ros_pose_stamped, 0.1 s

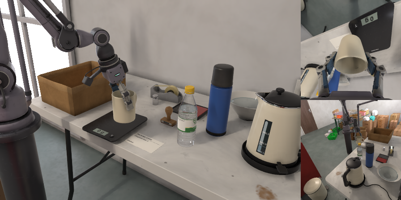R 330 123 153, 27 11 -96, -40 92 0, 77. Camera 314 -720 535, 11 91 -41, 99 -12 1
pose: {position: {x: 0.3295, y: 0.1225, z: 0.1528}, orientation: {x: -0.201, y: 0.968, z: 0.028, w: 0.147}}
gripper: {position: 0.0773}

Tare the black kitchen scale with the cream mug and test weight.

pose: {position: {x: 0.3073, y: 0.1716, z: 0.1478}, orientation: {x: -0.263, y: 0.953, z: 0.043, w: 0.142}}
gripper: {position: 0.0659}
